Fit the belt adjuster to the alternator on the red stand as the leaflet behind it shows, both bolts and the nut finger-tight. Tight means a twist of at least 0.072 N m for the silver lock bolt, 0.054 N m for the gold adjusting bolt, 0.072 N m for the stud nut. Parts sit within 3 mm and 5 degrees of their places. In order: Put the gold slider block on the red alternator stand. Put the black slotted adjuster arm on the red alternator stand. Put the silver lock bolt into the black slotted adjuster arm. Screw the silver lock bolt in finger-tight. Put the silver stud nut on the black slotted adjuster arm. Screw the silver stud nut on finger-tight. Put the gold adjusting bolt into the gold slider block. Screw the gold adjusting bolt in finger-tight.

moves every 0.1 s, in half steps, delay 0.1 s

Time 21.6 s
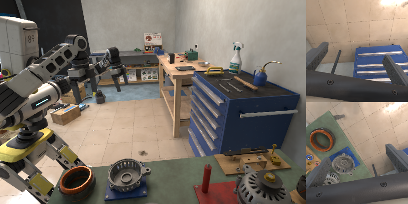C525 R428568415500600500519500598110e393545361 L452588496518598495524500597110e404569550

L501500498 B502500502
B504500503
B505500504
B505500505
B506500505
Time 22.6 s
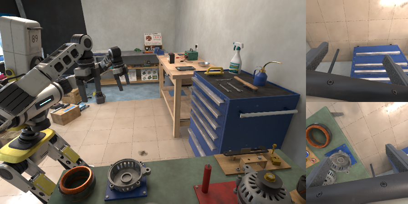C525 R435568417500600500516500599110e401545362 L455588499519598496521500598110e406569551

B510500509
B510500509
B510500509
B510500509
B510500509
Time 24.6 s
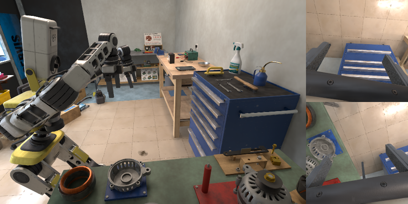C525 R457568427500600500504500600110e430545368 L467588511519598498509500600110e412569557

B503500502
B502500502
hold
hold
hold
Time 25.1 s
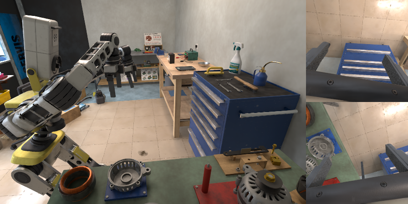C525 R458568428500600500503500600110e431545369 L467588512519598498508500600110e412569557

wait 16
B500500501
B500500507
B500500517
B500500530
R499500502 L499500502 B500500541
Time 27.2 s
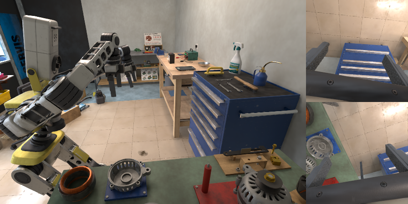C525 R458568430500600500501500600110e433545370 L466588514519598499506500600110e409569558

B500500551
R499500502 L499500502 B500500559
B500500566
L497500501 B500500571
B500500574
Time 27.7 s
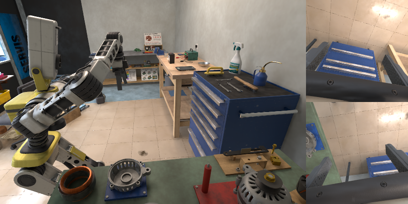C525 R458568453500600500478500597110e448545392 L446588537519598503483500598110e377569567

R499500502 B500500576
L500500500 B500500576
B500500573
B500500569
B500500564
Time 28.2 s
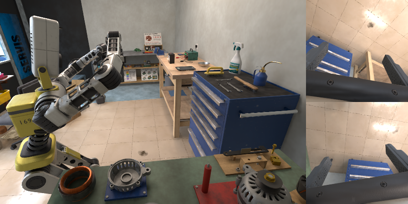C525 R451568479500600500453500588110e457545415 L417588557518598508458500591110e347569568

B500500556
R501500498 B500500547
L503500499 B500500537
R503500499 B500500526
B500500514
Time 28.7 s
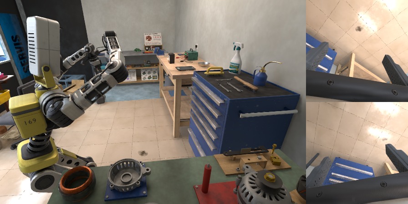C525 R440568497500600500436500577110e460545437 L392588567516598511440500580110e319569563

R503500499 L503500499 B501500503
R501500498 B506500496
B515500492
B523500488
B531500483
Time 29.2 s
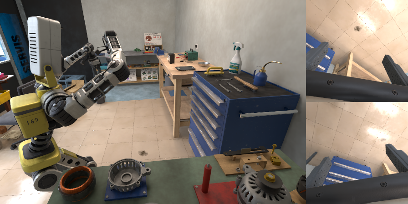C525 R442568499500600500435500576110e462545438 L394588568516598512439500580110e322569565

B538499479
B544499476
B550499473
L502500501 B555498470
R503500499 B560498467
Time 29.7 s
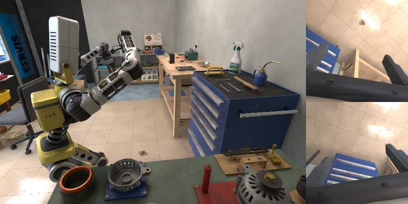C525 R467568506500600500443500582110e484545444 L425588580517598510447500585110e358569585

L503500499 B563498465
B566498463
B569497462
B570497461
B570498461
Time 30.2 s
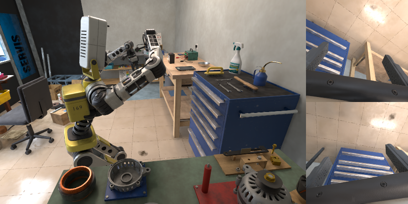C525 R505568512500600500455500589110e513545448 L474588591518598508460500592110e409569606

B569498462
B567498463
B565498464
B562498466
B557498468
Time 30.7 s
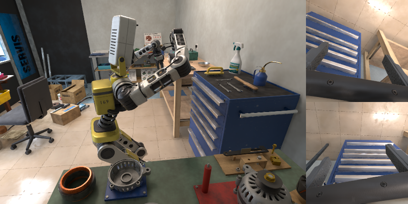C525 R544568512500600500468500595110e542545448 L524588595519598505473500596110e461569619

B552498471
B547499474
B540499478
B533500482
R497500501 L496498500 B526500486
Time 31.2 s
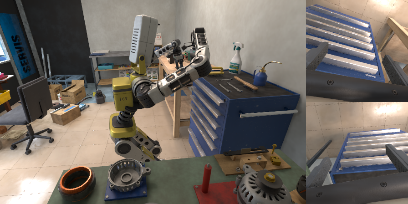C525 R569568510500600500477500597110e558545446 L557588594519598503482500598110e492569623

L497500501 B518500490
B510500494
B504500497
B502500495
B504500488
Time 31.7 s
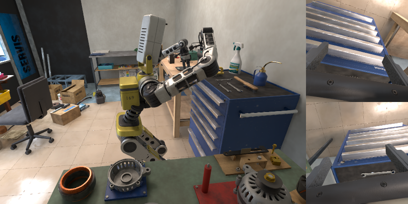C525 R578568508500600500481500598110e565545445 L569588592519598503486500599110e504569624

B507500480
R501500498 L503500499 B509500472
B511499465
B514499459
L501500498 B516499453
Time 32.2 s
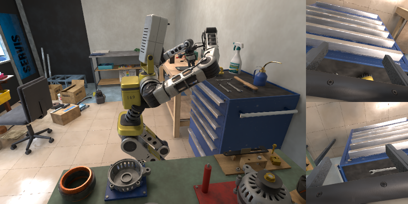C525 R582568499500600500491500600110e563545435 L582588583519598500496500600110e525569621

R503500499 B517500447
B519499442
B521499437
L503500499 B522499432
L501500498 B523498428
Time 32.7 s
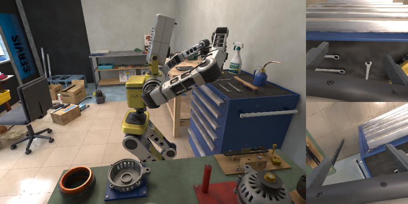C525 R591568476500600500513500599110e557545418 L609588559519598496518500598110e562569608

R498500499 B524498425
B526498422
B526498420
B526498419
B527498418
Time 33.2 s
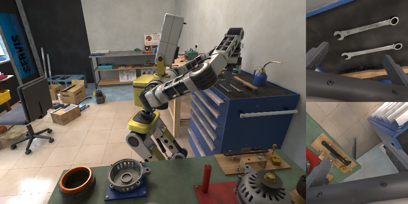C525 R593568444500600500541500591110e544545399 L635588518517598491546500589110e605569578

B527498417
B526498418
B526498420
B526498422
B525498424
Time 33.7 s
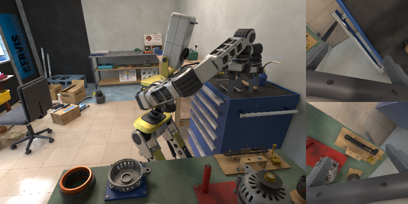C525 R586568415500600500565500576110e528545386 L647588474514598487569500572110e632569544

B523499427
B522499431
B521499435
B520499440
R500500500 B518499445
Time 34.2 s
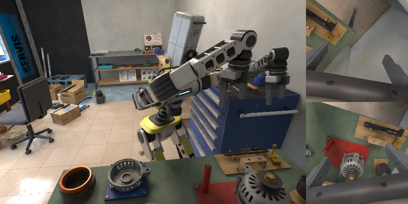C525 R571568387500600500585500553110e505545376 L646588426509598483587500549110e654569493

B516499451
B514499458
B511500465
L501500503 B509500471
R501500503 B507500478
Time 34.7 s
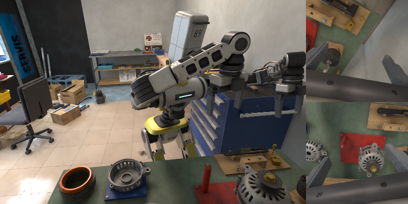C525 R559568374500600500592500538110e493545374 L639588399506598482594500534110e658569467

R502500501 B505500485
L502500501 B502500492
hold
hold
hold
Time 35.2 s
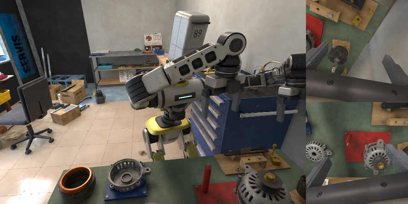C525 R556568371500600500594500535110e491545374 L637588394506598482595500530110e659569462

hold
R500498500 L500498500
R500488500e500488500 L500488500e500488500
R500474500e500474500 L500474500e500472500
R500464500e498464499 L500464500e500464500
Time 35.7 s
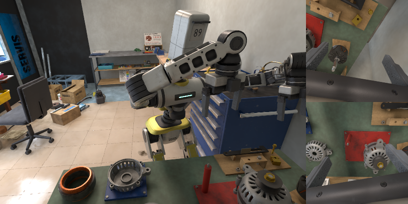C525 R556566371500600500594500535110e491544374 L638586394506598482595500530110e659568462

R500468500e498466499 L500468500e500468500
R500482500e498480499 L500482500e500480500
hold
hold
hold
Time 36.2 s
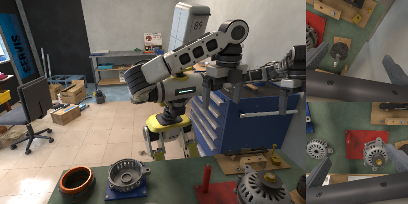C525 R556560371500600500594500535110e491538374 L638581394506598482595500530110e659562463

hold
R493500497 L500518500499472502494
R481500494e478492502 L501536498500444506485
R464500487e458484507 L499548497501428509500
R449498481e442480510 L498552499501420509492
R435500475e431480515 L498554499500418506500
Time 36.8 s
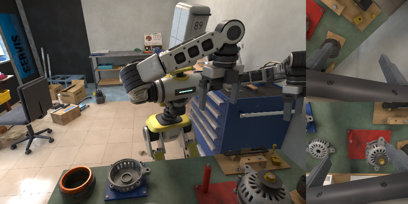C525 R551560370500600500594500535110e486536375 L638588394508598484579504561095e659563463

R423500472e423482518 L498554499500418506491
R413500469e418484525 L498552499501416509500
R409500469e418482531 L499552497500416511492
R405500467e422484537 L499554497499416508500
R402498464e428490537 L498554499499416508492
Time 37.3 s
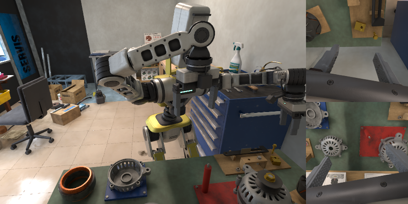C525 R527560361500600500594500535110e460531382 L637604393510599493503507600070e659568461

R402498464e435506527 L496554500499418508500
R405500467e440518519 L496552498499418508491
R413502469e450514521 L496554498501416509500
R421500472e459510520 L497554497501416509492
R432498476e468512515 L497552497499418508500
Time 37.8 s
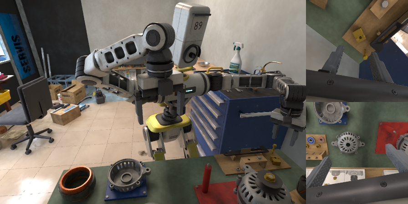C525 R502560352501600500594499535110e445534389 L636619393505600499431504572045e659573460

R443500481e475514509 L496548498500424506497
R459500485 L498538499500440506500
R476500490 L499524497500460504500
R489500495 L498512499499480502500
hold
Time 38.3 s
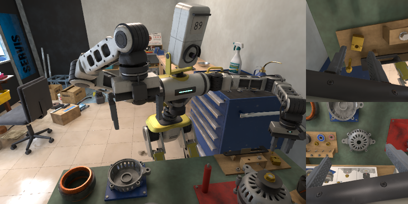C525 R490560347501600500594499535110e441536390 L636629392500600500403500526042e659576460

L500500500500500500500
hold
L500504500
L502524501
L502544501
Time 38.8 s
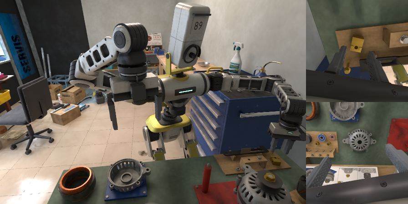C525 R490560347500600500594500535110e441536390 L635630392500600500403500524042e659576460

L502548501
L500542500
L500536500
L500530500
L500516500
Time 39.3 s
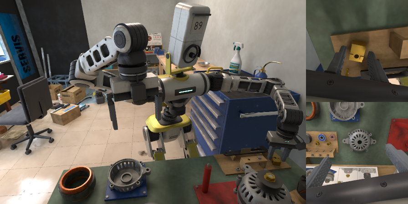C525 R490560347500600500594500535110e441536390 L636642392500600500403500524042e659580460

hold
hold
L500500500500500500460
L500500500500500500460
L500500500500500500460
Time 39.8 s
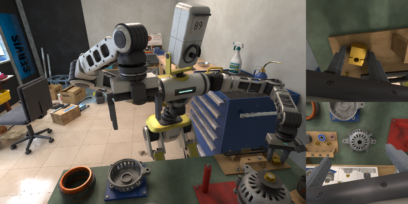C525 R490560347500600500594500535110e441536390 L636643392500600500403500524027e659581460

L500500500500500500490
L500500500500500500490
L500500500500500500490
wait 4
L496472498500528500500
L492446494500556500500
L479438487500574500500
L465444481500586500500e493476469
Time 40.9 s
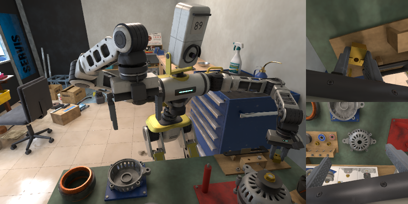C525 R490560347500600500594500535110e441536390 L634636392500600500413500550028e659578458

L452454474500590500500
L443464470500590500500
L438470466500590500500
L435470464500590500500
L433470464500590500500
